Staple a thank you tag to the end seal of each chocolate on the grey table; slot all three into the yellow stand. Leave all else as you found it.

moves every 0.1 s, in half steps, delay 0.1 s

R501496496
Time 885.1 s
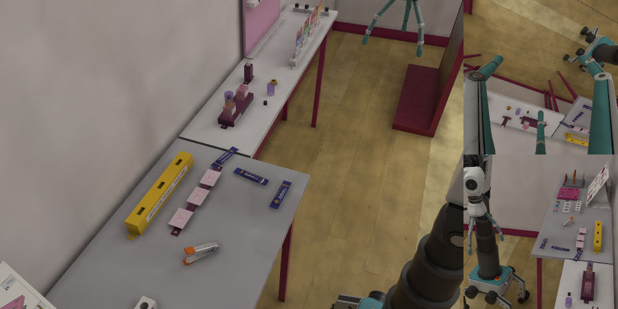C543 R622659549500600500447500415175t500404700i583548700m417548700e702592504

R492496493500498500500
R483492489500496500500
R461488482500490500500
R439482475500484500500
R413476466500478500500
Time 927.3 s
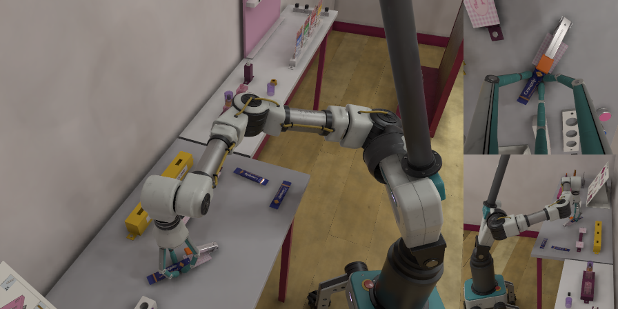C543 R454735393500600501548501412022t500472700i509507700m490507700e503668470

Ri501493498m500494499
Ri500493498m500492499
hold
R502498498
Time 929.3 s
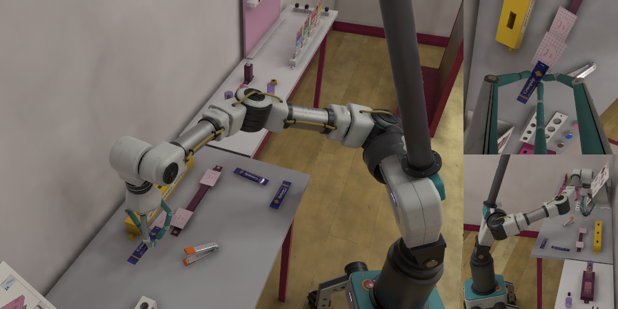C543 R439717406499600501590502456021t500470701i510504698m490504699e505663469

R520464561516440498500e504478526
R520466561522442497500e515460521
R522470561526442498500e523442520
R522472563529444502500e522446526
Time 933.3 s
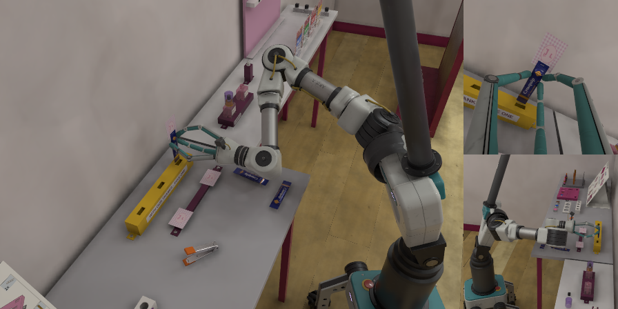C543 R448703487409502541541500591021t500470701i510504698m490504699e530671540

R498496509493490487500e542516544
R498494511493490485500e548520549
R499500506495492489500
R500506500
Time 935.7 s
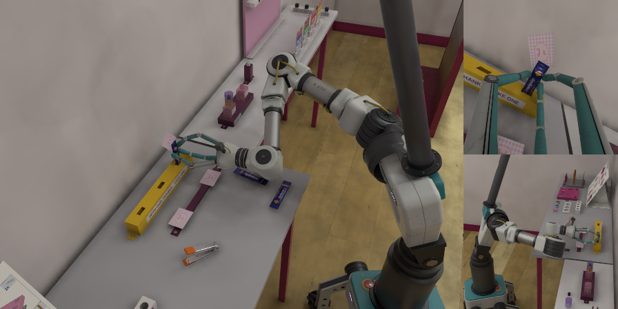C543 R447715488407511535535500594021t500470701i510504698m490504699e535681547

hold
hold
R502500498
hold
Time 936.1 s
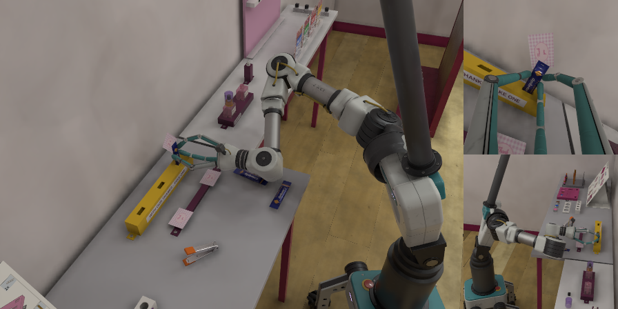C543 R447716488407511535535500594021t500470701i510504699m491504699e535682547

hold
Rt500494500i504502499m496502499
Ri503502499
Rt500494500i503502499
Rt500494500i504503501m495503501
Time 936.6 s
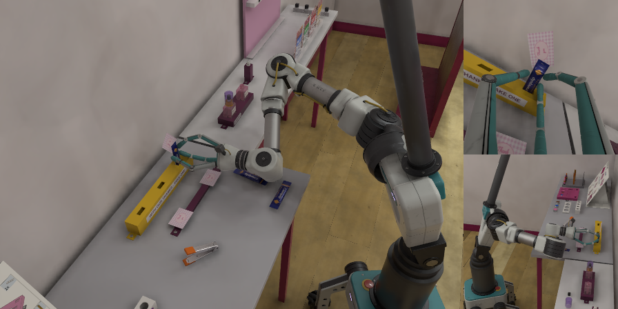C543 R447717488407511535535500594029t500464701i513506698m488506698e534682547

Rt500498499i503503501m497503501
Rt500501499i502502502
Rt500503499i500501501
hold
Rt500501500
Rt500501500
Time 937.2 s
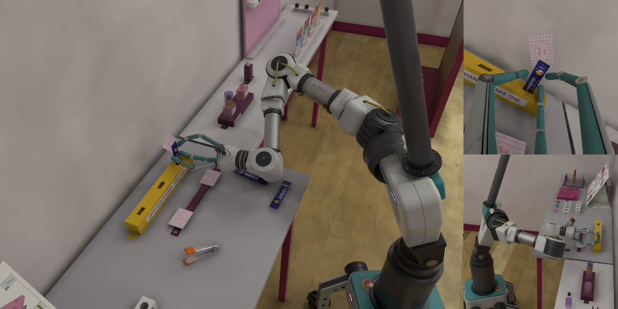C543 R447717488407511535535500594035t500464700i516509699m485509699e534682547

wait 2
R507496496
R515492495
R528486490498502498500
R541478483495504497500
R548474477487510495500
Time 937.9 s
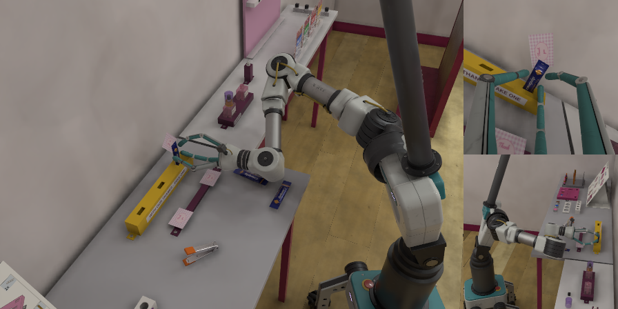C543 R449716488407512535535500594035t500464700i516509699m485509699e534682547

R549474473480518492500
R541482472470528486500e457468454
R531486475463534482500e460418441
R524488478457540481500e469400441
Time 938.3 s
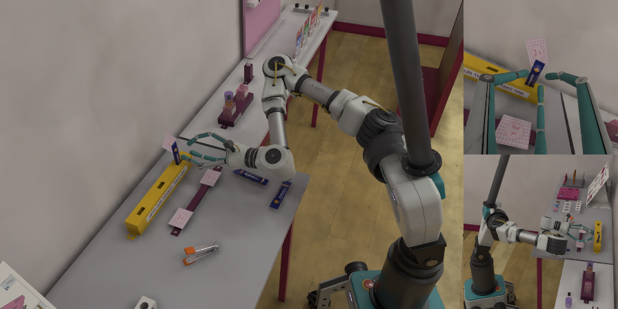C543 R457713484411521541544509589035t500464700i516509699m485509699e530680542

R523490483455542481500e483404451
R519498485454542479500e493422461
R517500486454542477500e506422470
R519498485452542478500e514428479
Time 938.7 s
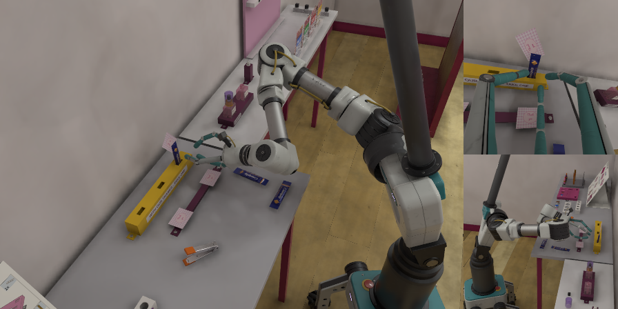C543 R461713482424539552562522575035t500464700i516509699m485509699e525663532

R519500485452542478500
R517502486452542478500e526434490
R516504488452540478500e528446496
R514500489452540478500e526464505
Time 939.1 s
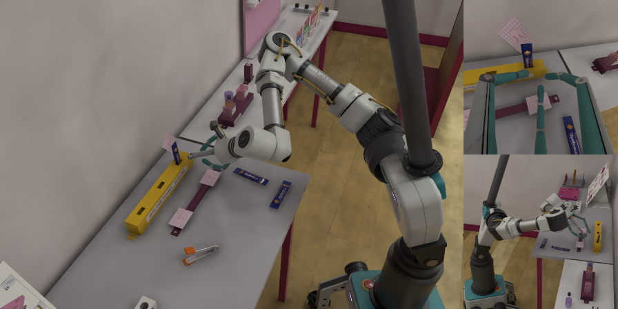C543 R465716480447566553584531545035t500464700i516509699m484509699e527652528

R516502490452540478500
R513506493452542478500
R513506493453542480500
R515506493453542480500
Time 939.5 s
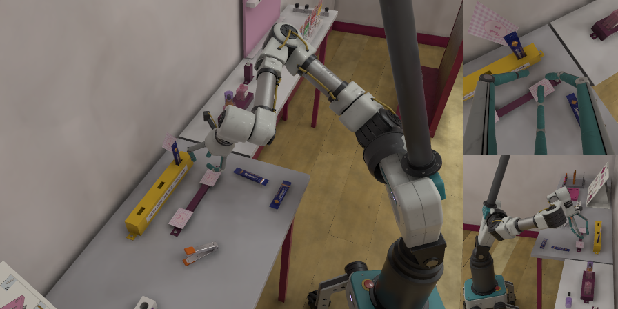C543 R469718478469585542595528514035t500464700i516509699m485509699e531648530

R513508495454540479500
R513510495454540479500
R512512497457538481500e518528535
R512518497462534484500
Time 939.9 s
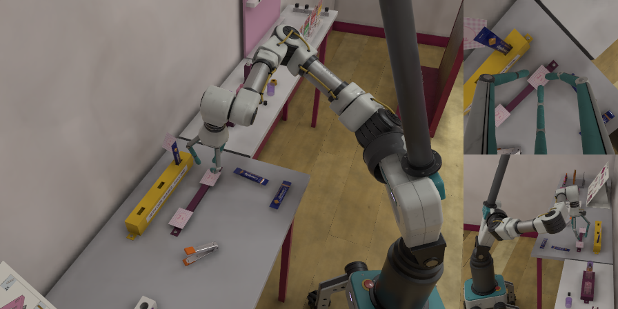C543 R472720475488597521597516483035t500464700i516509699m485509699e533652536

R508520498468526487500
R506520499479518490500
R503516497489510494500
R503508497
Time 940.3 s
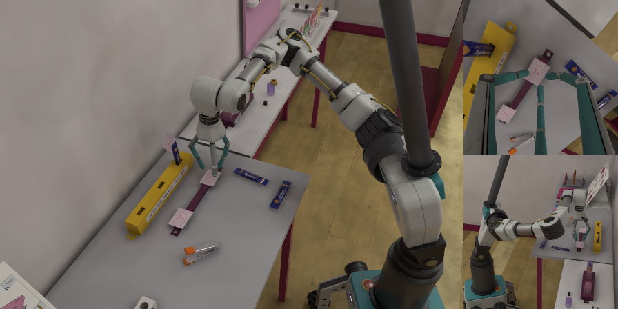C543 R474724474499600502594502465035t500464700i516509699m485509699e536656541

hold
hold
R502502498t500506500i510506500m490506500
R502508498t500501500i515509500m485509500
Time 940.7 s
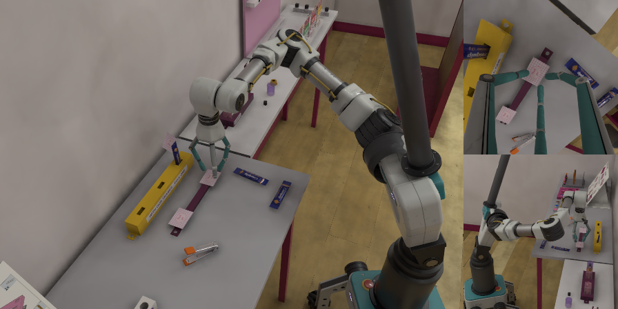C543 R474726474500600500593500463035t500464700i516509699m484509699e537657542

R502518500t500493500i518511500m482511500
R504526499t500486500i516510500m483510500
R504532499498502500500t500483500i516509500m484509500
R503534497
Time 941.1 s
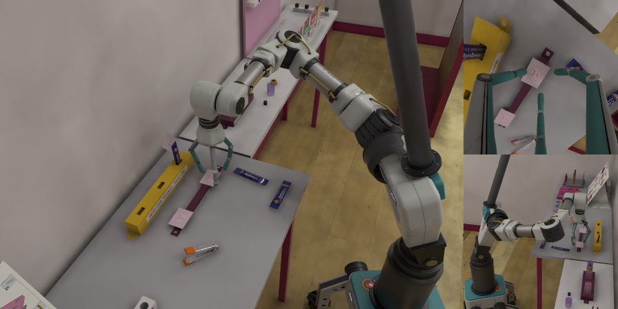C543 R475729474500600501593500463074t500456700i537522699m463522699e536659542

R502526498i506503500
R502518498
hold
hold
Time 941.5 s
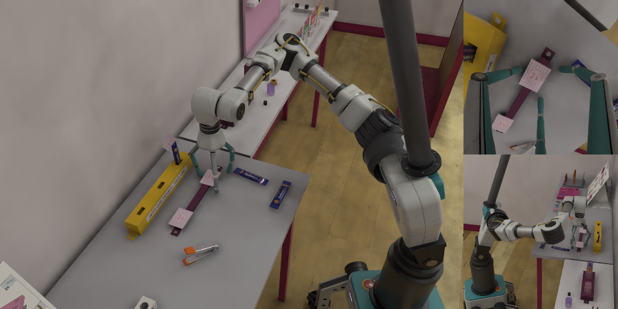C543 R475734474500600500593500462091t500448700i545526699m455526699e536661543

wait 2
Rt500508500i492495500m508495500
hold
Ri492495500m508496500
Ri493496500m507496500
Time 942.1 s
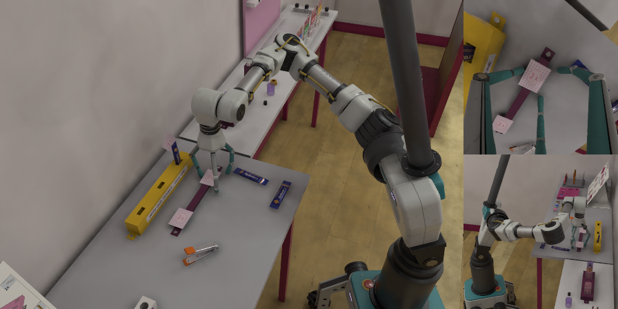C543 R475734474500600500593500462078t500454700i539522699m461522699e536662543

Ri493496500m506497500
Ri493497500m506496500
Ri494497500m506497500
Ri494497500m506497500
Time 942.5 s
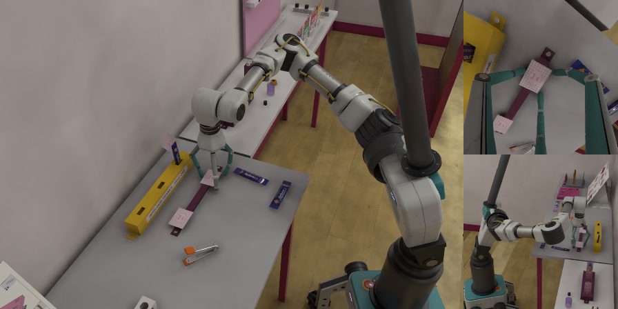C543 R475734474500600500593500462065t500455700i531518700m468518699e536662543

Rm505497500
hold
Ri499499500
hold
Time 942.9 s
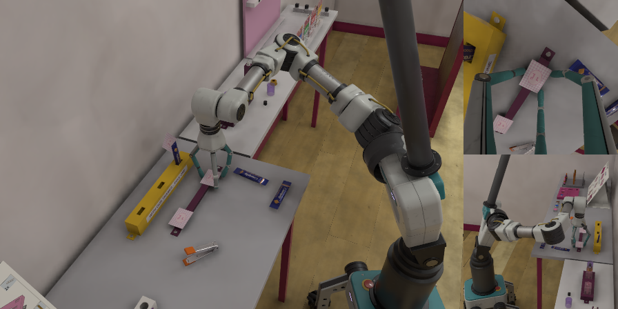C543 R475734474500600500593500462057t500455700i526515700m474515699e536662543

hold
R502494498
R499488494e497494495
R493480479500504500500e488484482
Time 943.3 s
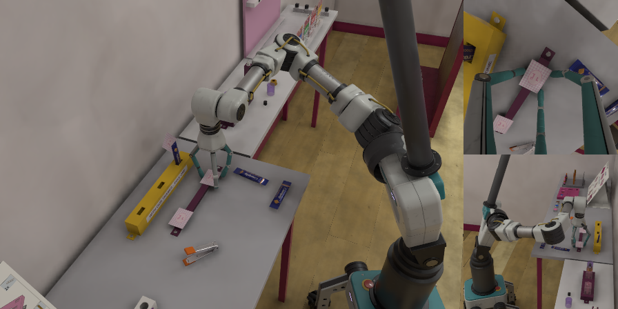C543 R475734474500600500593500462056t500455700i525515700m475515699e536662543

R484474463500508500500
R470470437500514500500
R459466417500518500500
R453466400500522502500e439470411
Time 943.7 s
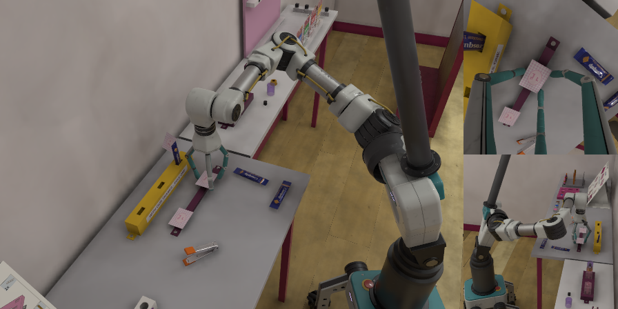C543 R471730467500600499590500457056t500455700i525515700m475515699e533658538

R450468392502524502500
R448470387500524502500
R448474387500524500500
R448476387500524500500e449488388
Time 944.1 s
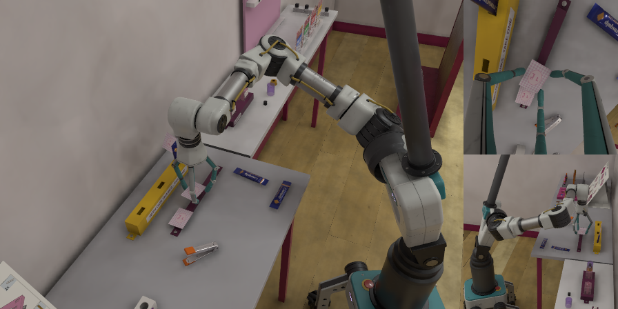C543 R462725448500600500583500445056t500455700i525515700m475515699e522652521

R450474386500524500500e456486383
R454474383500524502500e461490378
R453478381500524502500e464500373
R455484381500524502500e470508372
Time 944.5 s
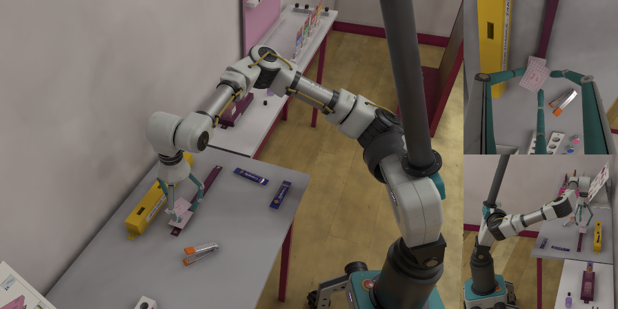C543 R454721431501600501576500435056t500455700i525515700m475515699e514650501

R459488380498524502500e475512368
R467496378498524502500e480518365
R476504380500524502500e488524363
R490522390500524502500e493530383
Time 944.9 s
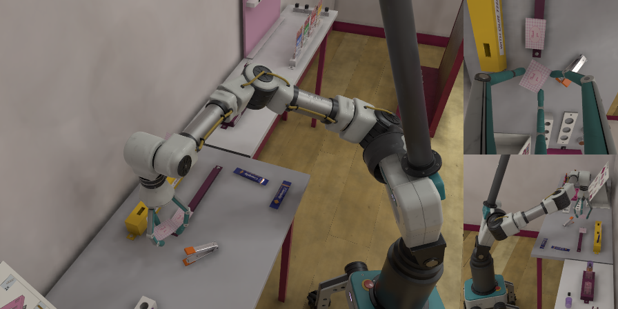C543 R446719410500600500565500424056t500455700i525515700m475515699e509650477

R503538403500524502500e496532407
R517550429498520502500e494528446
R526552451498516502500
R527542476498510500500
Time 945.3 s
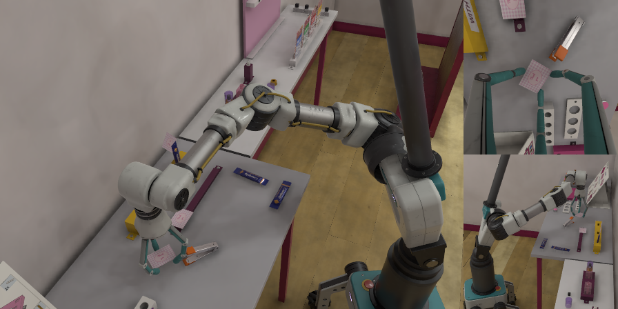C543 R446727392500600501553501415056t500455700i525515700m475515699e509655460

R522528489500506500500
R514514497
hold
hold
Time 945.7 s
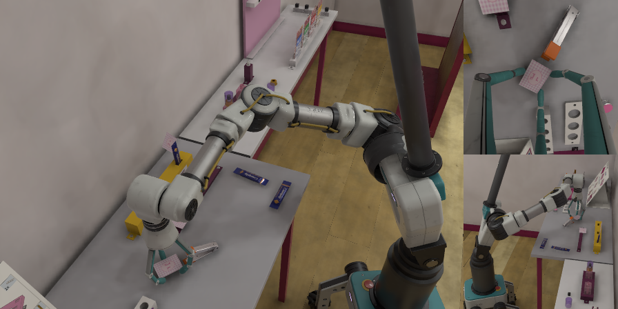C543 R449732390500600501550501413056t500455700i525515700m475515699e508656461

hold
R509500504
R516502509
R531506518
R542508525
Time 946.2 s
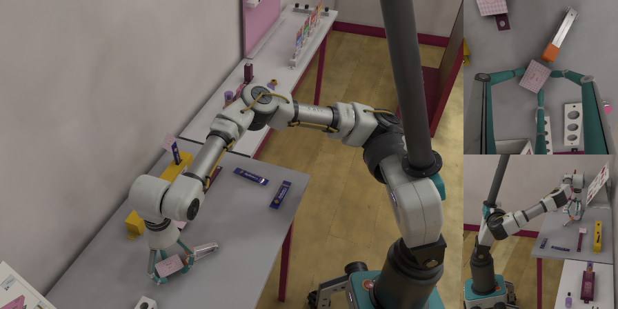C543 R450732390500600501550500413056t500455700i525515700m475515699e508656463

R554510531e504486563
R561508534498500500500e506480566
R560508532e506482556
R554504529
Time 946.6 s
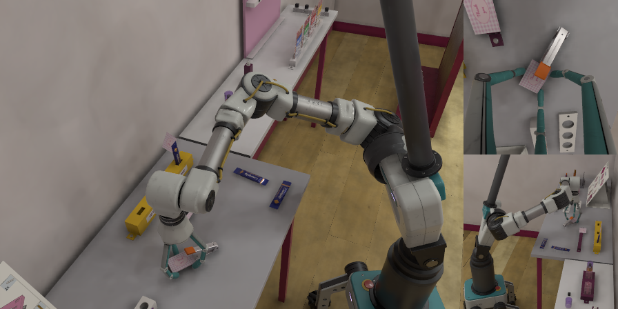C543 R458734395499600500550500413056t500455700i525515700m475515699e508652473

R542504522
R528500514
hold
R508500500
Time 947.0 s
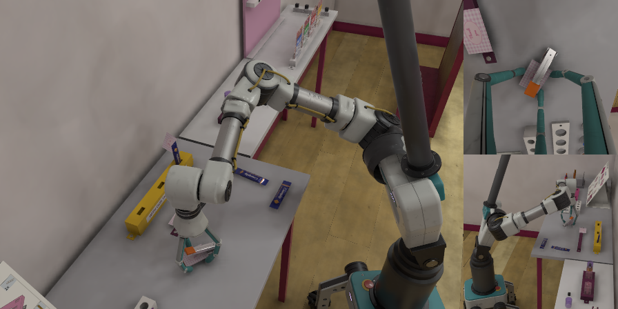C543 R465735400499600500550500413055t500455700i525514699m475515699e510650481

Ri501500500
Ri502501501
Ri503501501m501500500
R502498500
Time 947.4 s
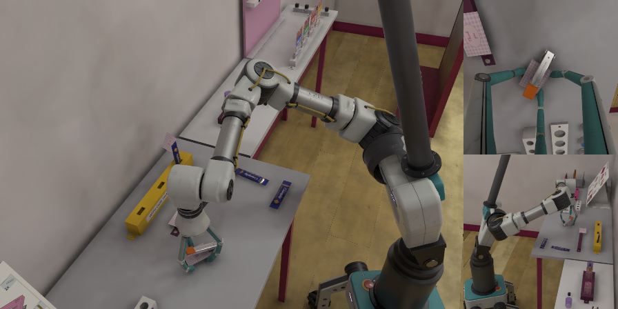C543 R466735400500600500550500413055t500455700i524514699m475514699e510650481

Ri501500500
R502494500t500499500m499500500
R502490500t500498500i501501500m498501500
R504482499500496500500t500497500i503502500m496502500
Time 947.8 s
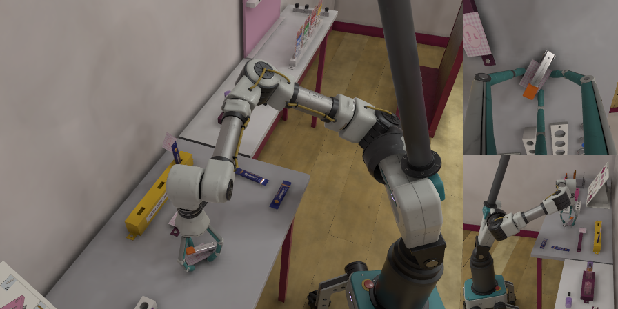C543 R466735400500600500550500413056t500455700i525514699m475514699e510650481

R514466507500486500500t500492500i513508500m487508500
R524450517500474500500t500487500i518511500m482510500
R539440538500454502500i516509500m485509500e517478549
R550438559500438502500t500496500e520478571
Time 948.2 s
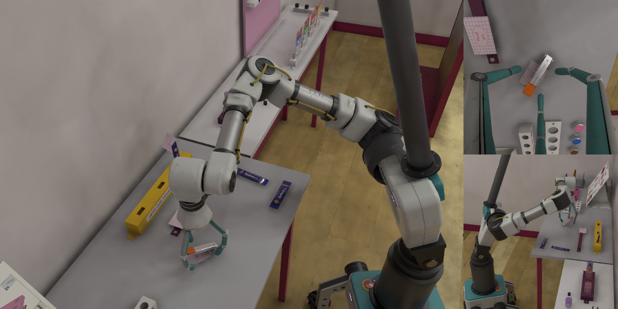C543 R468730401500600500556500417079t500446700i536521700m463521700e511648483

R561448581502426500500t500502500e523488593
R565460598502418500500t500504500e528502608
R563476611502416500500t500504500e530516618
R558488616502414500500t500504500e535526621
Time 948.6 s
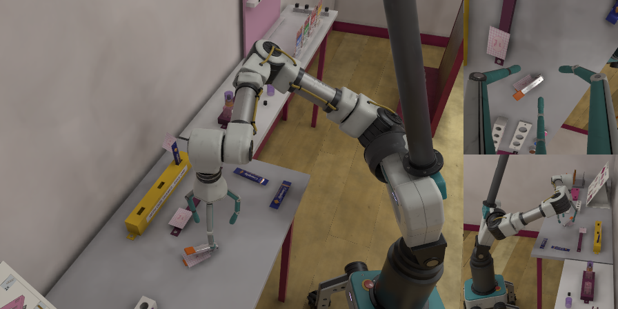C543 R477721414499600500584501446093t500444700i545526700m455526699e516645499

R555492619502414498500e540530618
R557494618502414498500
R557498618502414498500
R553504619502414500500e560548612
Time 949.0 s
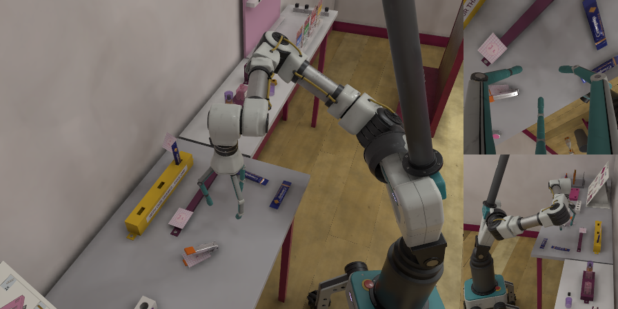C543 R488719438499600500600501502091t500448700i545526700m455526699e523649520

R551504620502412500500e565550609
R551506620502414500500e573552607
R549510618502414500500e579556599
R548514614502418500500e584558592
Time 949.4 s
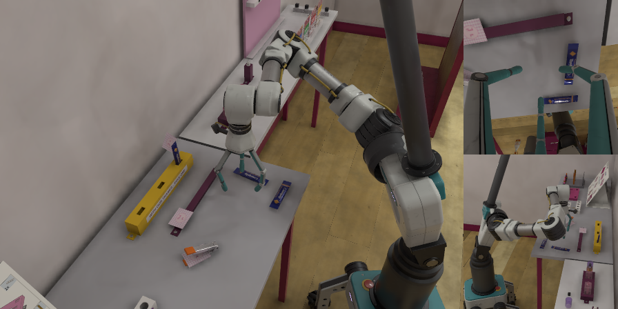C543 R497721459499600500586501551091t500448700i545526700m455526699e535657540

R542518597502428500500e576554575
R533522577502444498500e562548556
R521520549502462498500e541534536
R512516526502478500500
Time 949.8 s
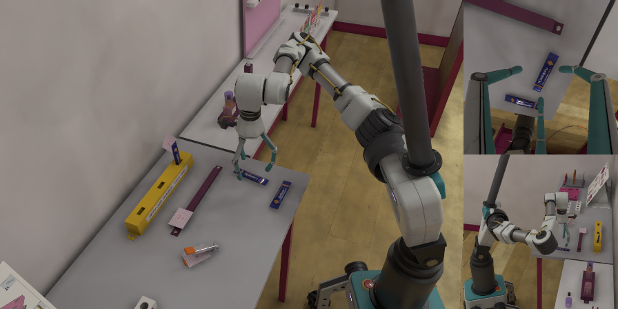C543 R503724476500600499558501581091t500448700i545526700m455526699e548666554

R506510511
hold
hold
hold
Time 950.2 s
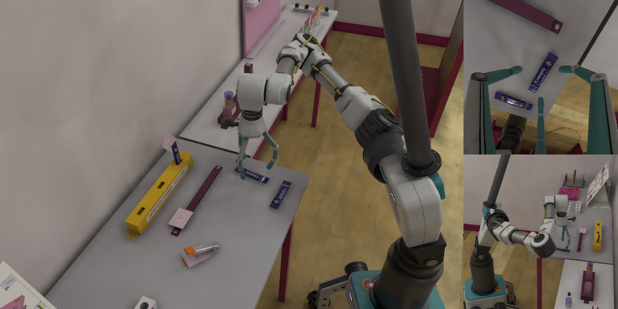C543 R504726479499600500553500585091t500448700i545526700m455526699e551669556

hold
hold
R503500503t500503500i498499500m502498500
R504506509t500508500i493496500m507496500
R506516517t500512500i490494500m510494500
